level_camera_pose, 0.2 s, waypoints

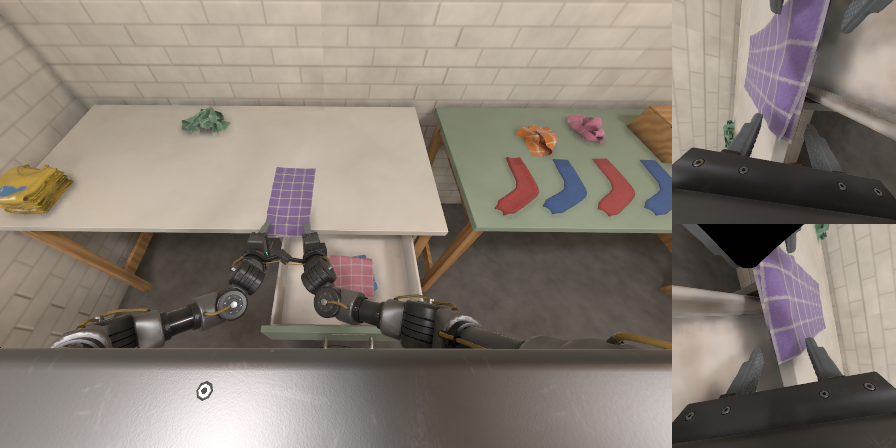R -99 729 428, -25 41 88, 1 -91 42, 59. L -227 729 430, 5 42 90, -1 91 -42, 59. Base. Head 0 57. Camera 1526, 0 84 54, 100 0 0
R475682357475541588501409542059 L443682358505542590499591458059 B500500500 E500500

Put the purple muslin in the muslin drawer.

R475682359475541588501410543059 L443682360505543590499590457059
